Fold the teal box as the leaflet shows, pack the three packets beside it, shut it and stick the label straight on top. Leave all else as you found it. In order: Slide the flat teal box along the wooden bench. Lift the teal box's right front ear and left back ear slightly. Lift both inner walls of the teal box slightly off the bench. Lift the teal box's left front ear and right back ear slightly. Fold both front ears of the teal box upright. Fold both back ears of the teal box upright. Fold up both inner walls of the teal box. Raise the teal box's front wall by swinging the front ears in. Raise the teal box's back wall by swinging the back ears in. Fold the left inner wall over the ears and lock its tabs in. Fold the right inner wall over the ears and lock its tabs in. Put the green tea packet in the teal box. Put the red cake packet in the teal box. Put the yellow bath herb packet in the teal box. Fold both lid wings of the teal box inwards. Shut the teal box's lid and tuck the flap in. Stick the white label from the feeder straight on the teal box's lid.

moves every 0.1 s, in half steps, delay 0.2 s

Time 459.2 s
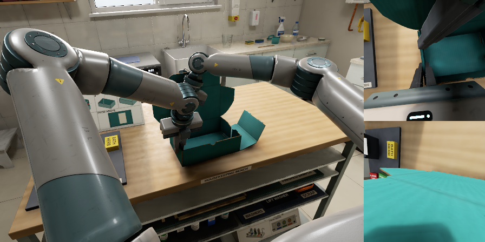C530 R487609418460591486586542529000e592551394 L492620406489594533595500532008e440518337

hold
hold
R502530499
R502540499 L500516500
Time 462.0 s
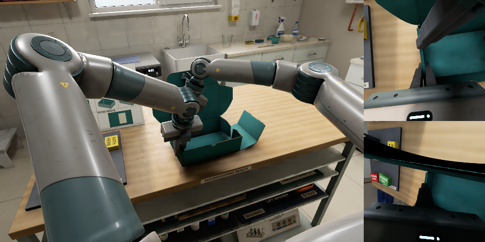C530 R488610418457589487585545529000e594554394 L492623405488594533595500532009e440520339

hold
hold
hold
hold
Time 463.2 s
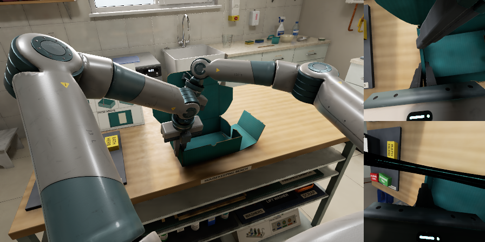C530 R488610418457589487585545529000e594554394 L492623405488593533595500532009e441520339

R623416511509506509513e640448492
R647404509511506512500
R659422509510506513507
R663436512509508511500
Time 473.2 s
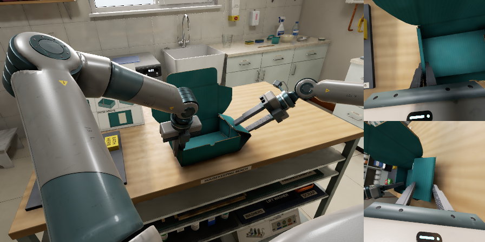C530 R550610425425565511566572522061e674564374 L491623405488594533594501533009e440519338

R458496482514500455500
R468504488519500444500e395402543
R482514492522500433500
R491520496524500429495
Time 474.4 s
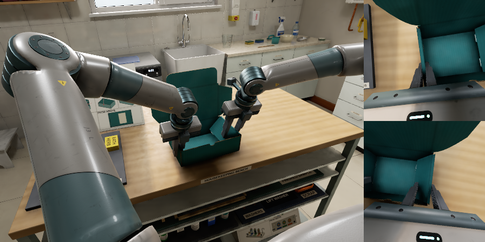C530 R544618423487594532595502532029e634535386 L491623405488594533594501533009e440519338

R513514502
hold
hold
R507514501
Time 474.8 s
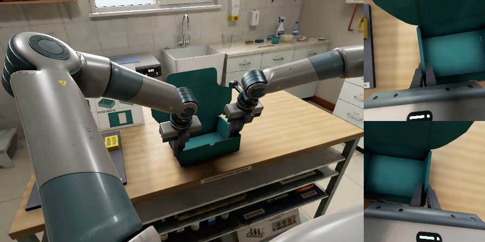C530 R546620424486594532595503532015e637536386 L491623405488594533594500533009e440519338

hold
hold
R502504499
R496498497
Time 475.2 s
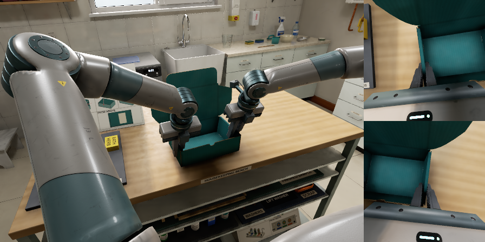C530 R546620424486594532595503532014e637537386 L491623405488594533594500533009e440520338

R499494498498500501500
R503492501497500506500
R507490501495500512500
R509488500496500514494
R506490499500502500494
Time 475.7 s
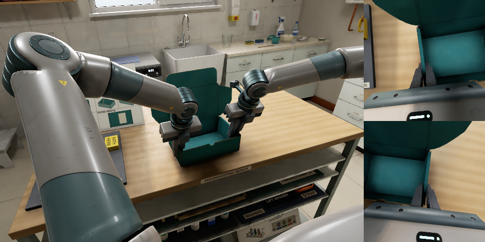C530 R546619424484594531595505532012e639537386 L491623405488594533594501533009e440519338

R501488497503502489494
R498488497505500488495
hold
hold
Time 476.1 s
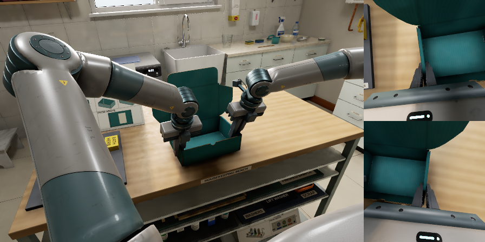C530 R547619424486594532595503531010e637536386 L492623406489594533594500533009e439519338

R502498499
R502498499500500500500
hold
hold
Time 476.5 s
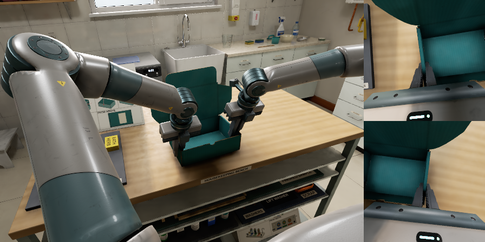C530 R547618424488594532595501532009e636536386 L492623405489594533594499533009e439519338

hold
hold
L496502497499500503515
hold
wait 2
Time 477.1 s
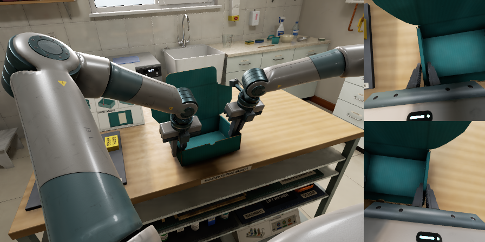C530 R547618424488594532595501531009e636536386 L491624405488594533594500533024e440520338

L503478494
L507444484
L511410478
L515390473e502446458
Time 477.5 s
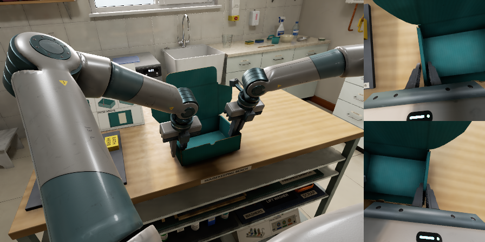C530 R547618424488594532595501531009e636536386 L491622405488594533594501533024e440518337

L529390491499500498500e515454473
L559404527497500495500e539472504
L586432564493502483500e549506539
L605462590488504470500
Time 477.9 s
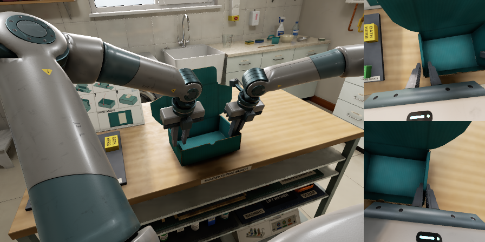C530 R547618424488594532595501531009e636536386 L495605403489594533594500533024e441510332

L618486599485508458492
L624500598484508451500
L628508593484510447487
L634514588484508447500e552614585
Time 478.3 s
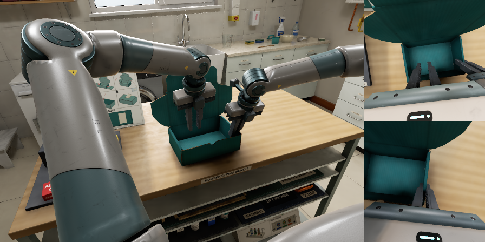C530 R547618424488594532595501531009e636536386 L513601418507597525594486531016e448519342

L637518584486508451491e569612583
L638520583488506458500e593602576
L616532568492504470500
L577552544
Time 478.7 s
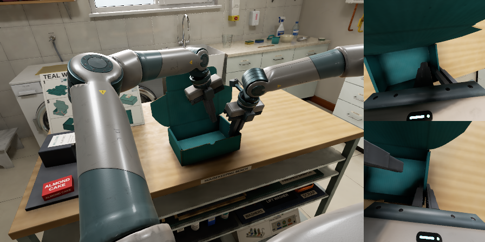C530 R547618424488594532595501531009e636536386 L534603432533593515589464529000e458535355

L539556520
L512542505
hold
hold
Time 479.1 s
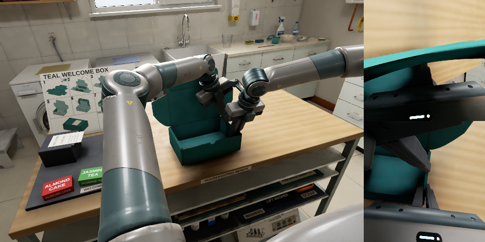C530 R548619424489594532595501531009e637536386 L543609437540591513586458529000e465543360

L499520498500500500500
hold
hold
hold
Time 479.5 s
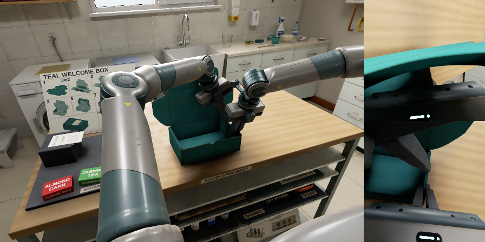C530 R548619424489594533595501531009e636536386 L543609437541590513586457529000e465544360

L500530500
R496494497 L500542500
R496512497 L500552500
R496528497 L500562500
R496532497 L498562501
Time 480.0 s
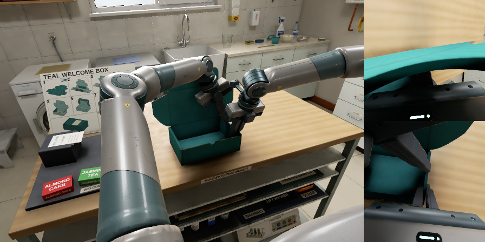C530 R548619424488594533595501531009e637536386 L544609437542590513585456529000e464545360

hold
hold
hold
L500562500
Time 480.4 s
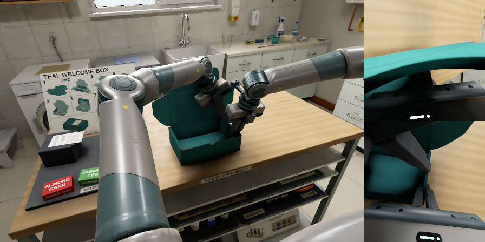C530 R548619424488593534595501531009e636537387 L544609437543589514584454528000e463546361

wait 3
L498564501
R496540497
R496546497e492514507 L498566501
R496548497
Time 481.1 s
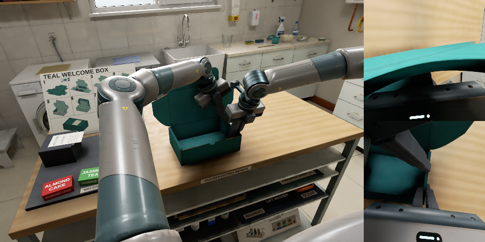C530 R548619424488593534595501531009e636537387 L544609437544589514584454528000e463547361

hold
hold
hold
hold
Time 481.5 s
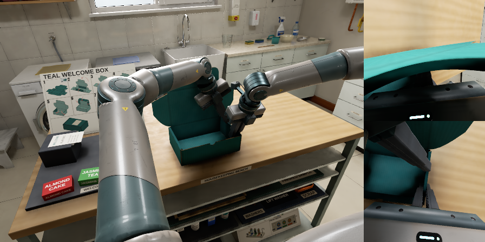C530 R548620424488593535595501531009e636537387 L544609437544589514584454528000e463547361

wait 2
R496518497 L501542502
R496500497 L503524501
R496494497 L503518501
R496494497495498498510
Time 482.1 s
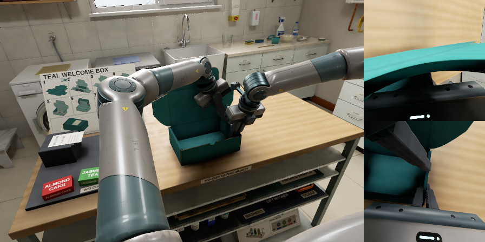C530 R548621424488593535595501531009e636537387 L544609437543589514584454528000e463546360

R496494497495498498507
R498498497
R498506497
R499514498
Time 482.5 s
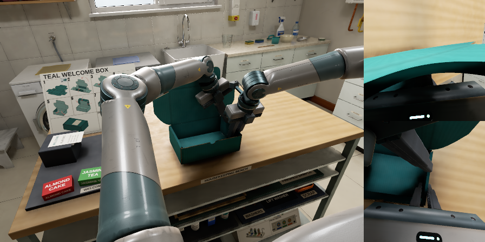C530 R547620424488594533595501532016e636536386 L544609437542590513585456529000e465545360

hold
R499510498500500500484
hold
R496506497
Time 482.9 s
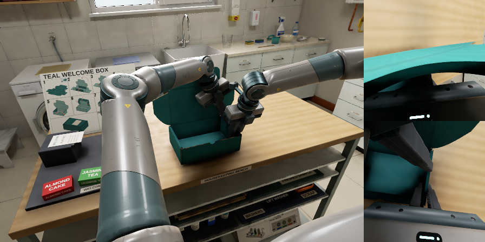C530 R548621424488594532595501531009e636537387 L544609437541590513585457529000e465545360

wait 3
L502530499
R496510497 L502542499
R496526497 L502554499
R496542497 L502564499
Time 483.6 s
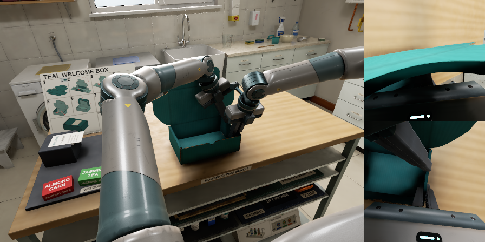C530 R548621424489594532595501531009e636537387 L544609437541590513585457529000e465545361

R496546497 L503566501
R496544497
R496542497
hold
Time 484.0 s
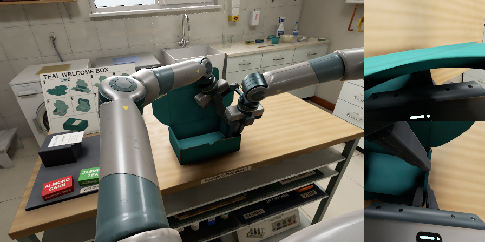C530 R547622424489594534595501530009e636538387 L543610437543589514585455528000e464547361

hold
hold
hold
R496520497 L497530495e507492501
R496500497 L490498490
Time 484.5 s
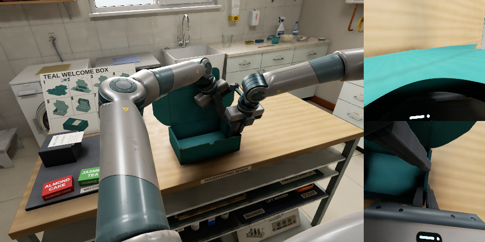C530 R547622424489593534595501530009e636538387 L543610437543589514584455528000e464547361

R496496497 L481468483
R496496497497498502515 L467440475
L427434456
R498486492 L385446438
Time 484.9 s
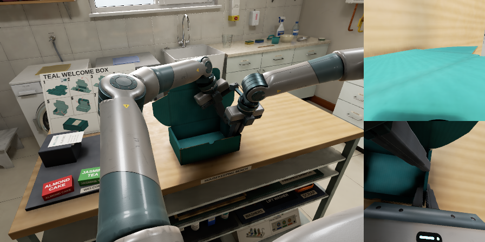C530 R547622425488594533595501531024e636538387 L542608436541590513585457529000e462543359

R502460483500498500500e502476492 L350474424499496503500e363472432
R504432479 L334490421497490502500e359478421
R508408473 L330496419490472506500
R518400474497500499500 L330498419484454509510
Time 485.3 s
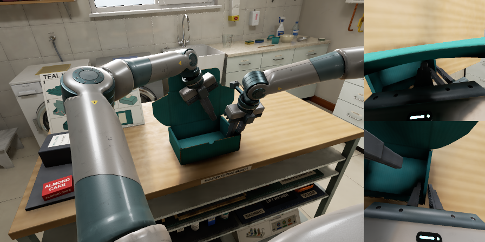C530 R547617423488594532595502532024e637535386 L522601427540591514585458531000e443536349

R550408490486500499500 L330496419481438511507
R586424514472498500509 L330496419479432512508e415456406
R614438532460498502500 L331496420477428513500
R631444541456498504512 L332498422477428513516
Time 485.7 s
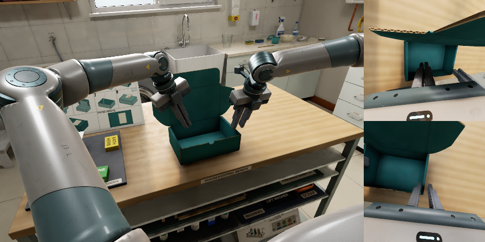C530 R555602422488596525595504532033e643529381 L492600413530594517572466560018e425531334

R635446541454498503500e552526487 L332498422477428515500e441470411
R629448538456496504509e533520493 L330496421478430514514e448474415
R593460526469496501500 L330496419478430514500
R553476514482498501500 L330496419477430513514e448504424
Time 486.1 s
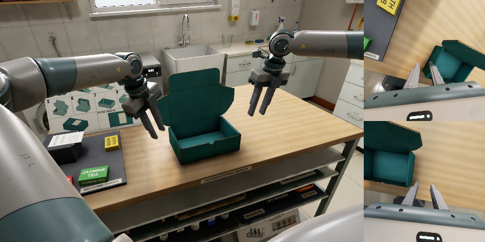C530 R573594428486599503594512531050e654533378 L469600403519597515549478584046e415525318

L330496419477428513500e449516430
L329496419477428513515e446536436
L330494421478428514500e452534442
L339494425478432514500e454544450
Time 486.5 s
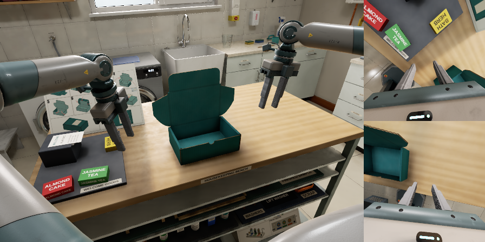C530 R580591430485599495594516531050e655534378 L443599390508599509515490598075e406526305

L382496445484450512500e469536469
L431498467
L473498485
L493498495
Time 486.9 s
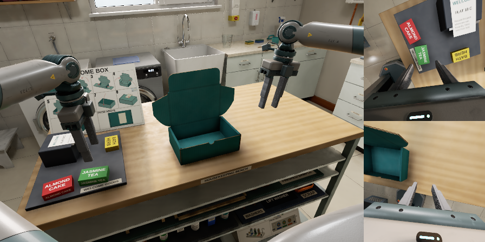C530 R580591430486599495594515531050e654534378 L422599381501600501485499599075e400532298

hold
hold
L502498499500500500500
hold
R502500499
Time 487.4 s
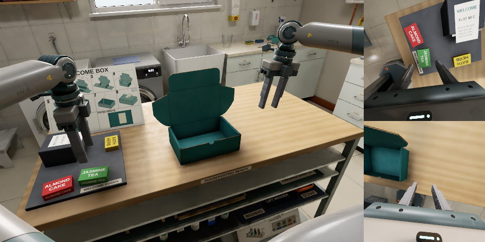C530 R580591430486599495594515531050e654534378 L421599381500600500484500599075e400532298

R504500500
hold
hold
hold
hold
